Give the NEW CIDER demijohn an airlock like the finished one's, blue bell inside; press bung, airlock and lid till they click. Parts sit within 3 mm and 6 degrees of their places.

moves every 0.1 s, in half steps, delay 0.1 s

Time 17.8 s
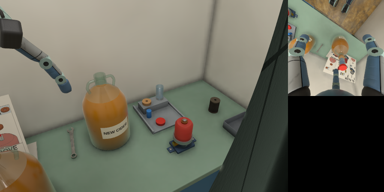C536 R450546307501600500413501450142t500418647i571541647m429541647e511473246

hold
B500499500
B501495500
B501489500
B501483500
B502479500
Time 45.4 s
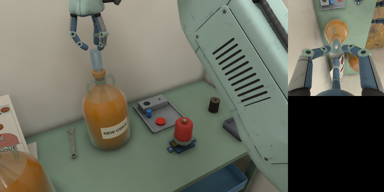C536 R463555395500600501487501401033t500476646i522512646m479512646e515502325

R548470529498510500500t500503499i496498499m504497499
R567490541498512500500t500497501i501501501m497502501
R576510550500514500500m493504503
R578532550500518500500
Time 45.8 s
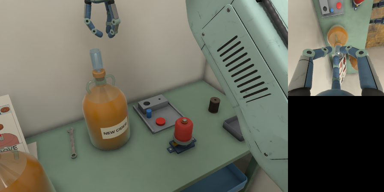C536 R478553404499600500476500403030t500476646i520511646m481511646e520502329

R571552544500520500500
R565570541500522498500
R554578534502520498500
R548586529502520500500
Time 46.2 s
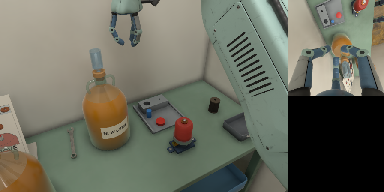C536 R491566412500600500463500407031t500476646i520512646m480512646e526503333

R539590524500520500500
R533594520500520500500
R528598519502518500500
R522598514502516500500
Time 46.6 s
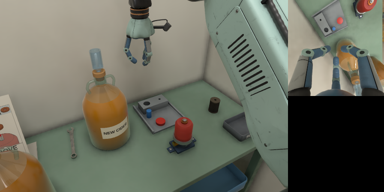C536 R498587417500600500450500414031t500476646i520512646m480512646e528506337

R519604510500514500500
R515602508500508500500
R511600507502504500500
R507600505
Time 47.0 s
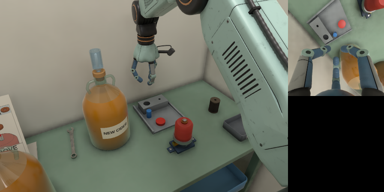C536 R502610419500600500443500418031t500476646i520512646m480512646e528514343

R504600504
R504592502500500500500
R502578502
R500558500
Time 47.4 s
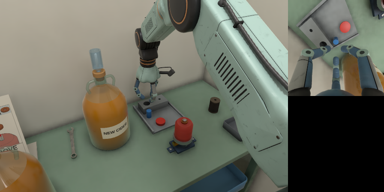C536 R503630419500600499443500418031t500476646i520512646m480512646e526523349

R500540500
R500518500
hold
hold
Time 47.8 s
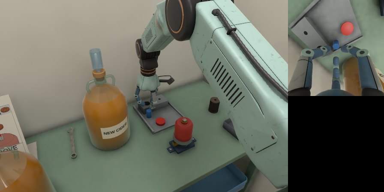C536 R503635419500600500443500418031t500476646i520512646m480512646e526526350

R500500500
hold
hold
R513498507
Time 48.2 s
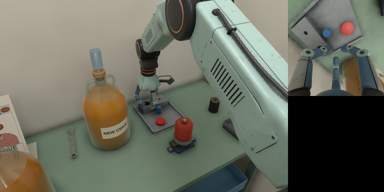C536 R503635419500600500443500418031t500476646i520512646m480512646e526526350

R528496513
R539498522
R545500525
R539502522
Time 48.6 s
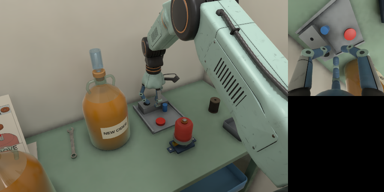C536 R510635424500600500443500418031t500476646i520512646m480512646e530527352

R528502513
R513502507
R504500504
hold
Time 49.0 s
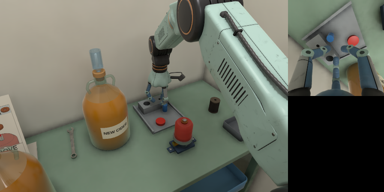C536 R514635426500600500443500418031t500476646i520512646m480512646e532528353

hold
R515498506
R530496515
R534498518
R528502515
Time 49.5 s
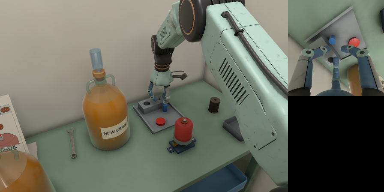C536 R518635428500600500443500418031t500476646i520512646m480512646e534529354

R515502508
hold
hold
R500516500502500498500
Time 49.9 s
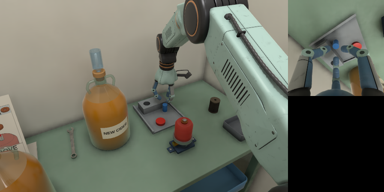C536 R521635429500600500443500418031t500476646i520512646m480512646e535530355

R500532500
R500536500500500500500
R500532500
R500524500
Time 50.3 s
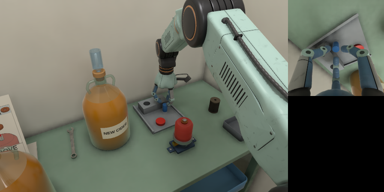C536 R521641429500600500443500418031t500476646i520512646m480512646e535534356

R500518500
R500508500
hold
hold
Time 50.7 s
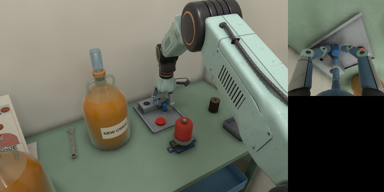C536 R521644429500600500443500418031t500476646i520512646m480512646e535535357

Rt500504500i497498500m503498500
hold
Rt500504500i497498500m504498500
Rt500504500i496498500m504498500
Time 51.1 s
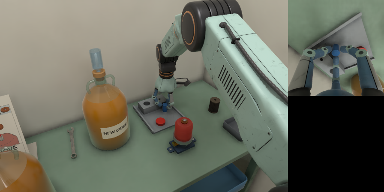C536 R521644429500600500443501418025t500480646i518510646m482510646e535535357

Rt500504500m504498500
Rt500504500i496498500m504498500
Rt500501500i499500500m501499500
Rt500503498i496497497m505497497
Rt500507497i492495496m509494495
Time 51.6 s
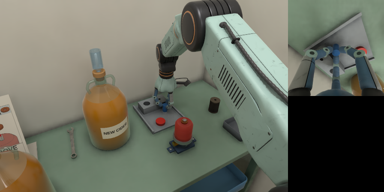C536 R521644429500600500443501418020t500482647i515509646m484509647e535535357

Rt500509496i490494495m511493494
R500490500t500507497i492496496m508495496
R500472500t500505498i494497497m507496497
R500450500
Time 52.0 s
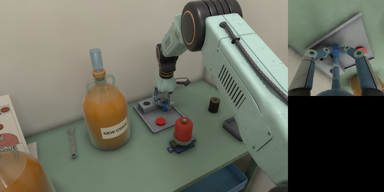C536 R521641429500600501443501418018t500483646i515508646m485509646e535533356

R498426498
R493408495m507495496
R487400491
R481394488
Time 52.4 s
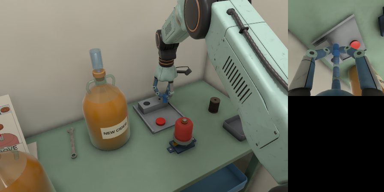C536 R520625428500600501443501418018t500483646i515508646m485509646e535522351

R474398485t500506497i492496496m508494496
R468398482t500507496i491495495m509494495
R463400478t500508496i490495495m510494495
R457402475
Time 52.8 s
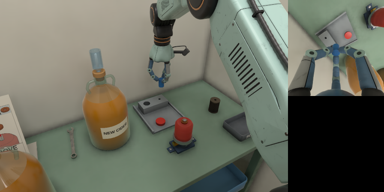C536 R514603425500600501443501418018t500483646i514508646m485509646e534511343

R452404471
R450410469i491495496
R446412468
R444414466
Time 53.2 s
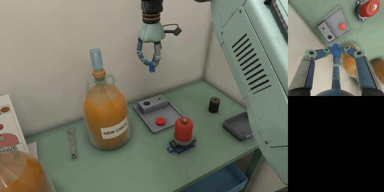C536 R504582418501600501443501418018t500483646i515508646m485509646e530504336

R442416464
R437422463
R433424461
R431430459
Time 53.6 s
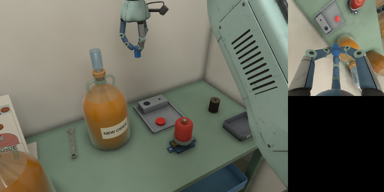C536 R490563410501600501443501418018t500483646i515508646m485509646e525501331

R429432456
R426440454
R422448452
R429466458
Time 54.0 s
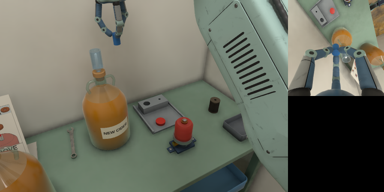C536 R472548399501600501443501418018t500483646i515508646m485509646e518502328

R440488465
R459508476
R479522488t500505498i494497497m506495496
R491522495
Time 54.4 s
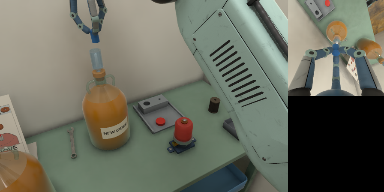C536 R463547394501600501443501418018t500483646i515508646m485509646e514503326

R498510498
Rm507495497
hold
hold
